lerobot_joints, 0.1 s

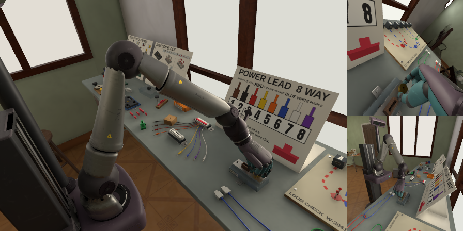R joints -11 30 -28 103 -32 34 84, 527 -186 52, -1 0 -100, 32 -95 -1, 11, tips 16 28 124, 16 64 125, 7 44 63, -10 42 56, -22 41 51. Torso joints 543. Base. Camera 70 -522 650, 38 75 -53, 85 -51 -12
{"j1.pos": -10.5, "j2.pos": 30.1, "j3.pos": -28.0, "j4.pos": 103.4, "j5.pos": -32.2, "j6.pos": 34.4, "j7.pos": 83.8, "grip.pos": 12, "thumb_x.pos": 16.0, "thumb_y.pos": 27.8, "thumb_z.pos": 124.5, "index_x.pos": 16.1, "index_y.pos": 63.8, "index_z.pos": 125.4, "middle_x.pos": 6.7, "middle_y.pos": 44.1, "middle_z.pos": 63.0, "ring_x.pos": -9.8, "ring_y.pos": 42.1, "ring_z.pos": 56.2, "little_x.pos": -21.8, "little_y.pos": 41.2, "little_z.pos": 51.1, "t1.pos": 542.7, "forward.pos": 0.0, "left.pos": 0.0, "turn_left.pos": 0.0}

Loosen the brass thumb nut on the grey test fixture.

{"j1.pos": 2.5, "j2.pos": 24.0, "j3.pos": -17.7, "j4.pos": 110.2, "j5.pos": -34.8, "j6.pos": 16.3, "j7.pos": 58.6, "grip.pos": 0, "thumb_x.pos": 16.3, "thumb_y.pos": 40.8, "thumb_z.pos": 121.2, "index_x.pos": 17.3, "index_y.pos": 52.9, "index_z.pos": 121.4, "middle_x.pos": 6.7, "middle_y.pos": 44.9, "middle_z.pos": 62.5, "ring_x.pos": -9.8, "ring_y.pos": 42.8, "ring_z.pos": 55.5, "little_x.pos": -21.7, "little_y.pos": 41.8, "little_z.pos": 50.5, "t1.pos": 542.6, "forward.pos": -0.1, "left.pos": -0.1, "turn_left.pos": 0.0}
